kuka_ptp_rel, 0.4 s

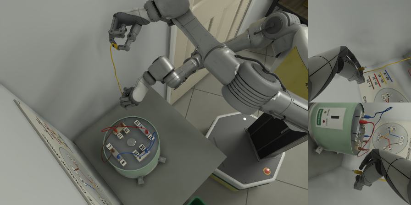R joints 31 25 -23 111 16 -63 -46, 746 -188 947, 79 -31 -53, 36 93 0, 11, tips 17 31 122, 18 70 123, 7 47 79, -11 43 70. L joints 121 6 -89 67 55 -81 26, 715 -211 1253, 62 62 -49, -70 71 1, 0, tips 18 -40 122, 19 -62 123, 7 -49 67, -11 -47 60. Torso joints 683. Base. Camera 682 291 1820, -7 -44 -90, -98 21 -2

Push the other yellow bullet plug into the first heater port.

R: PTP_REL {A1 -0.18, A2 -0.09, A3 -0.09, A4 0.32, A5 -0.24, A6 -0.17, A7 0.12}
R: SET_middle({middle_x -1.0, middle_y -0.1, middle_z 0.5})
L: GRIP(0.3)
